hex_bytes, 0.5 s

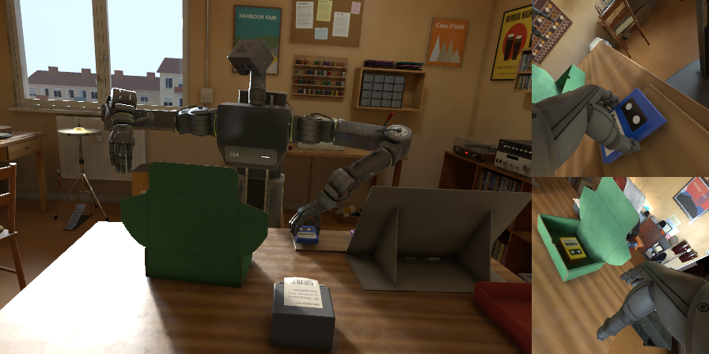R -384 249 1018, -1 100 0, 30 0 -95, 81, tips 13 -11 103, 17 88 105, 3 90 105, -11 91 102, -23 88 86. L 157 461 1102, 0 100 0, 100 0 -1, 65, tips 13 -1 105, 18 -79 105, 3 -79 105, -11 -79 102, -23 -75 92. Base. Camera 494, 1 25 97, 100 -6 0

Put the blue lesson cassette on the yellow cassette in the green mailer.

80080080080080080000080080080080080080080080080080080080080080080064D58947E7FF7FE4FD600800800800800800800800800800800800800800800800800800800
